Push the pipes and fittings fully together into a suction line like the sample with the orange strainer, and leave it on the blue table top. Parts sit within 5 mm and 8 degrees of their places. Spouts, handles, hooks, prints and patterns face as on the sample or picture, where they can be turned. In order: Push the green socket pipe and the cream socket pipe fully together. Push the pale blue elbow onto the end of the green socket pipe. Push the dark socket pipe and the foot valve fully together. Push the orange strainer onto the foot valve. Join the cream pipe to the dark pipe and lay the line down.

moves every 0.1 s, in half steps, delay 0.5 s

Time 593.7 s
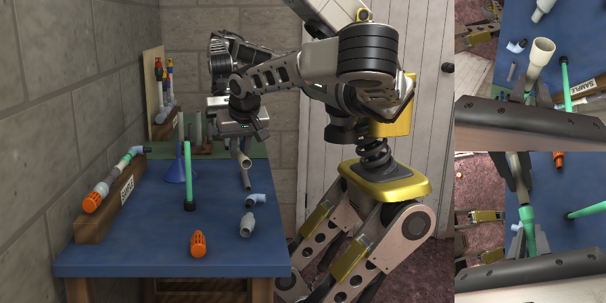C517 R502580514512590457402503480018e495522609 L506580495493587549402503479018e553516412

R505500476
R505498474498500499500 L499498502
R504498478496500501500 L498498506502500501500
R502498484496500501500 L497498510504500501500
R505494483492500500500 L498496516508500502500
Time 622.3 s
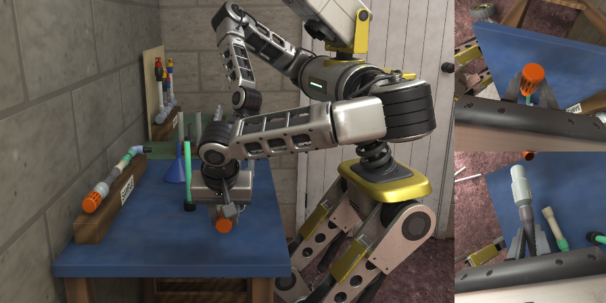C517 R509599487495590456401500513018e502502565 L500600445504589546400500509031e564535403

hold
hold
L500500506
L501500513
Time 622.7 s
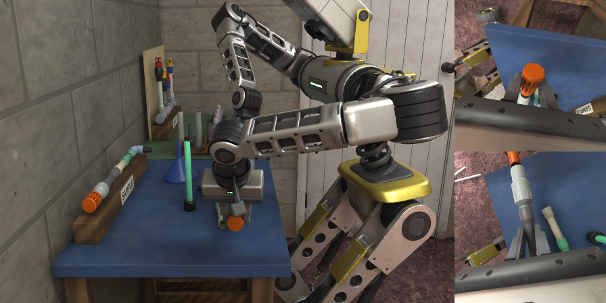C517 R509599487495590456401500513018e502502565 L504600447506589546401500513031e568535402

L501500519
L502500521
L504500524
L503500526
R500498494496500499500 L504500522502500501500
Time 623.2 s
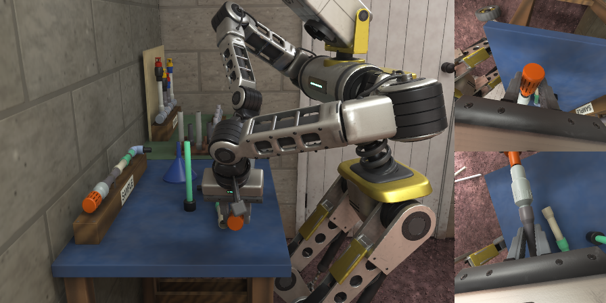C517 R509599487495590456401500513018e502502565 L504600448506589546401500513031e568534402

R500496485494500500500 L503500518504502499500
R499490475491500502500 L506498523507502498500
R497488468489498501500 L508498529509502498500
R496486463487498501500 L509500536509502498500
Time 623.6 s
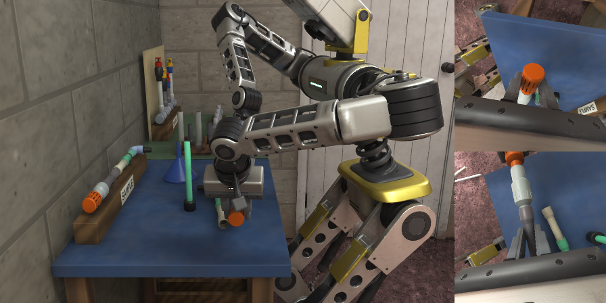C517 R509599487495590456401500513018e502502565 L505600453506589546401500513031e567534402

R495486459 L508500540
R495484457485498502500
hold
R495486457 L510500538
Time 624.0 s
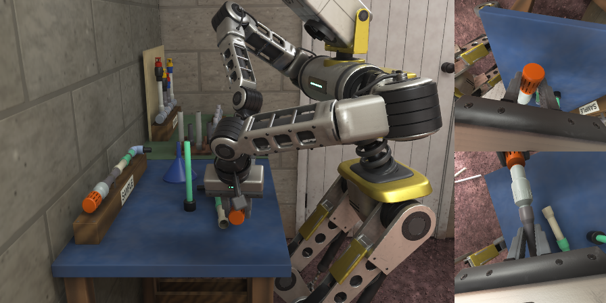C517 R509599487494589456401500513018e502502565 L505600454506588546401500513031e566534402

hold
R495486459
R496490470489500501500 L506500529509502498500
R497494482494500500500e505498491 L503500518506502500500
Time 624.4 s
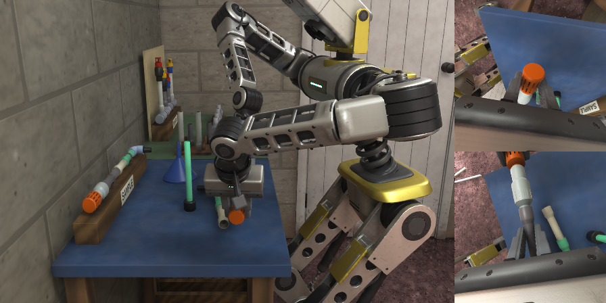C517 R509599487494589456401500513018e502502565 L505600455506588546401500513031e566534402

R498498493498500499500 L500500506502500501500
R499502502500500500500 L499500498500498500500
L499500496
R501504504
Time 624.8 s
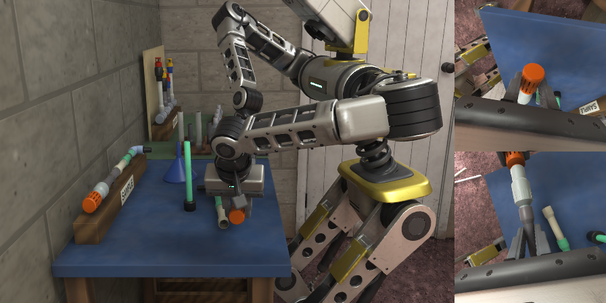C517 R509599487494589455401500513018e502502565 L505600455506589546401500513031e566534402

R501502504
R501502504502502499500
hold
hold
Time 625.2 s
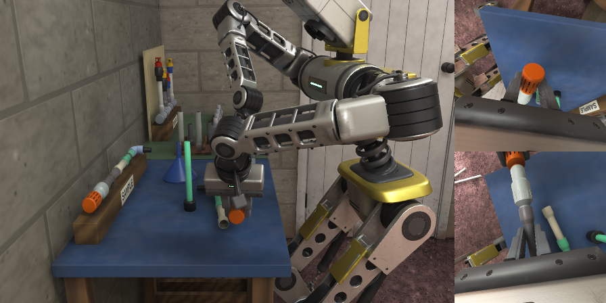C517 R509599487494589455401500513018e503501564 L505600455506588546401500513031e566534402

R501502504502500501526
hold
hold
hold
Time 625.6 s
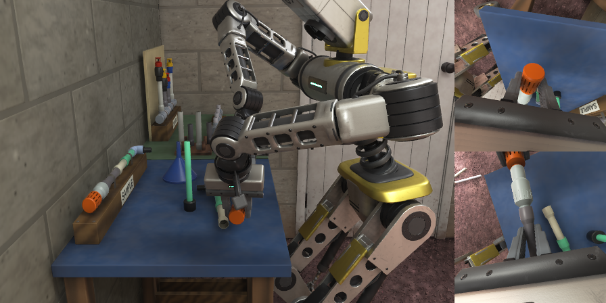C517 R509599487494589456401500514018e503501564 L505600455506588546401500513031e566534402

hold
hold
R501490504
R501474511
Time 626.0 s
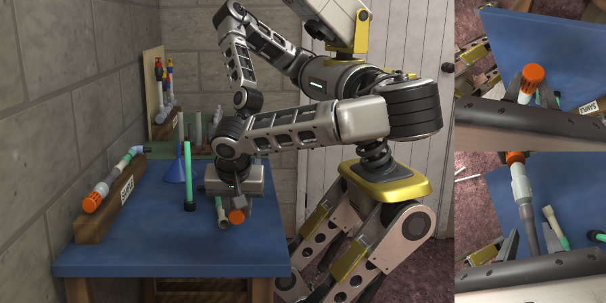C517 R509599488494590456401500513044e503501564 L505600454506589546401500513031e566534402

R501450519
R500432521
R490446512511496499500
R477474500521490498496 L502500499500504500500
R462516489536482498500 L508500492500512500500
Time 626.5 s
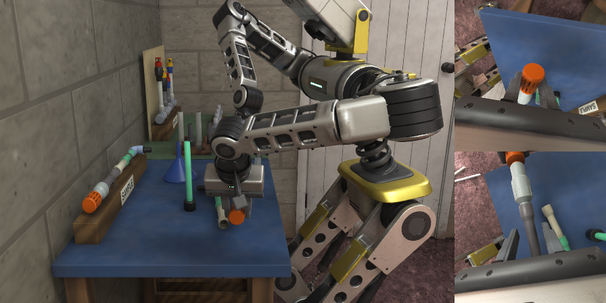C517 R509598489494590456401500514044e503501565 L505600454506589546401500513031e566534402

R451550484546476498500 L515500483502520501500
R453580483546474498500 L524500475502528501500
R458592486539478501500 L531500471500536500500
R473580492524488503500 L533498470500538500500
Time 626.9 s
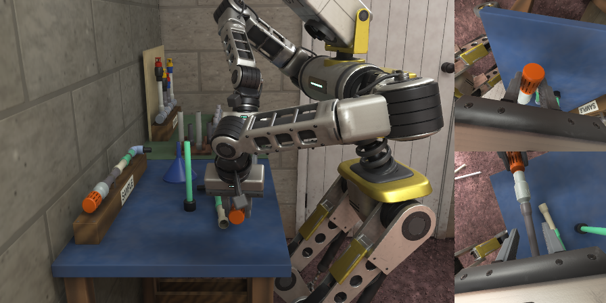C517 R508586492495592461401500512044e503498574 L505600454506589546401500513031e566534402

R486558498512494503500 L531498471501536498500
R494530500 L523498477501528498500
R496510499 L514500487500518500500
L508500494
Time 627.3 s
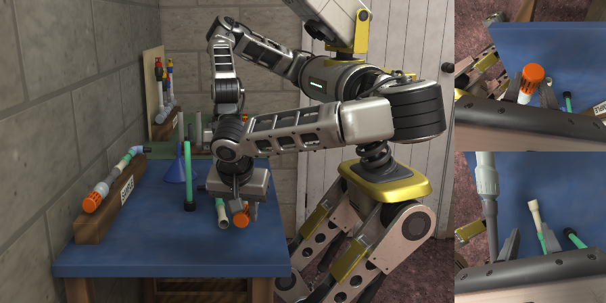C517 R498599488501600491400501495040e498511561 L509600450513589545405499530031e567535402

hold
hold
hold
R500516500
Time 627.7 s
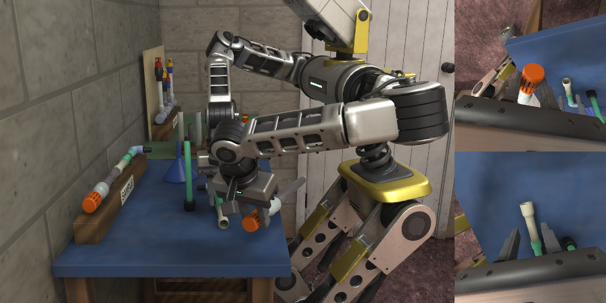C517 R496609488500600500400500490040e498521552 L514600444524589540415500552031e569535401

R499534502
R502546501e491538495
R500546500e491540495
R500532500e495528495
hold
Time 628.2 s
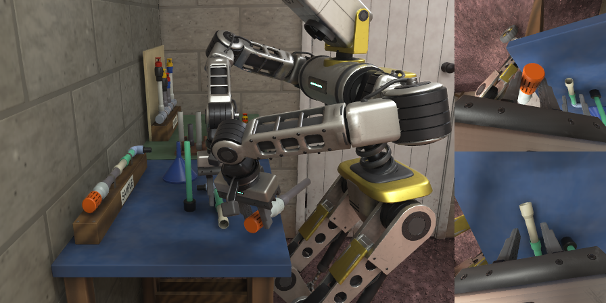C517 R495609488500600500400500490040e498521552 L515600444524589539416499554031e569536401

R500502500
R500500500500500500460
hold
hold
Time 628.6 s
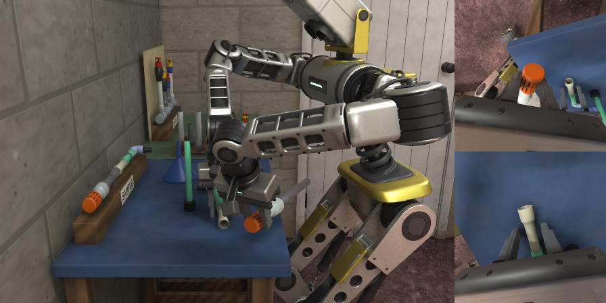C517 R495618488500600500400500490040e496528551 L515600444524589539416499554031e569536401

hold
hold
hold
R499488502 L495500505501494498500
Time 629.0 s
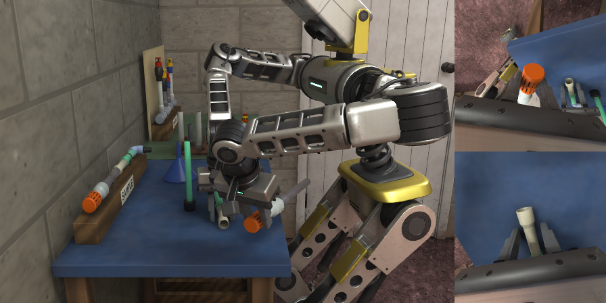C517 R495619488500600500400500490025e496529551 L515600444524589539416499554031e569536401

R499472502 L488500511501488498500
R500450500 L479498521500478500500
R504434501 L473498528500468500500e493492502
R518424511502502501500 L468500531502462499500e493490502
R535420524502506501500 L467500530502462499500
R559426542500508500500 L472498525500468500500
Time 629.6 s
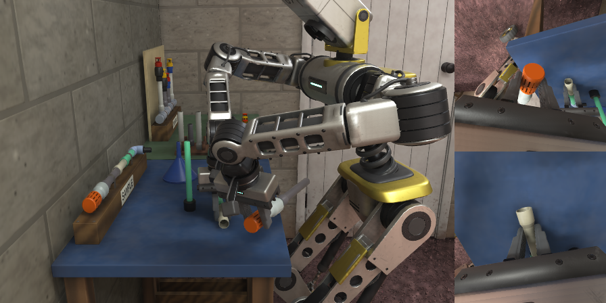C517 R496619488500600500400500490018e496528551 L515600444524589540415500552031e569536401

R575438557501510498500 L480498519500476500500
R574460569502512499500 L488498511502486501500
R562480576502514499500e515450550
R543492585501514498500
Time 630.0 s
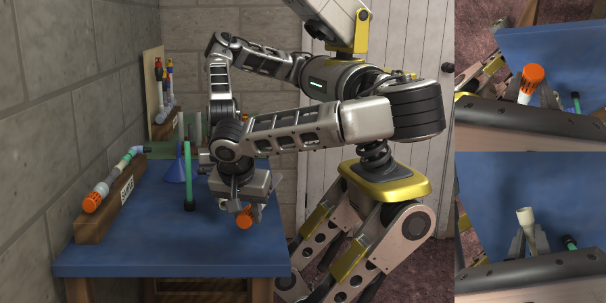C517 R497605489500600500400500491018e497520554 L509600450515588544405500532031e567534402

R521500595500512500500
R503518601502512501500 L500500500500500500500
R492532595502512499500
R488538565501510498500
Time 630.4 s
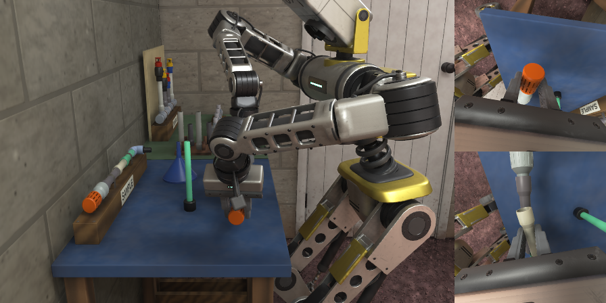C517 R511592500499600500400499498018e500506564 L504600454507588546401500514031e566534402

R489538532500506500500 L500498500
R493524504
R497508489e500500479
R499500489502500501500
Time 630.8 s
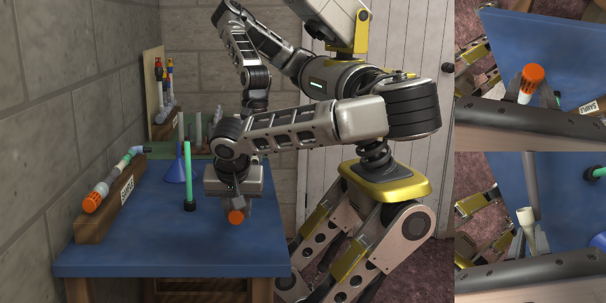C517 R517593520499600500400499508018e501500580 L504600454506588547401500513031e566534402

hold
hold
hold
R499500496
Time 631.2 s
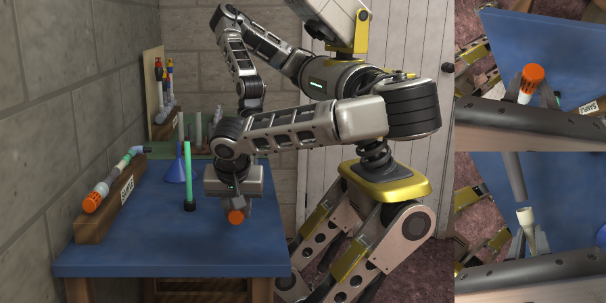C517 R515600529500600499401500513018e499502586 L504600454506588546401500513031e566534402

R498502491
R498502485
R497500481
R496500476500502500500
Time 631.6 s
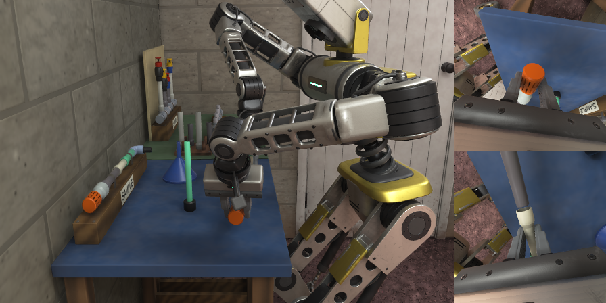C517 R514600528500600500401500513018e500502583 L504600454506588546401500513031e566534402

R497500474
R496498476498500499500 L502500507502500499500
R495496480494498500500 L504500514504502499500
R494494477491500502500 L506498523506502500500
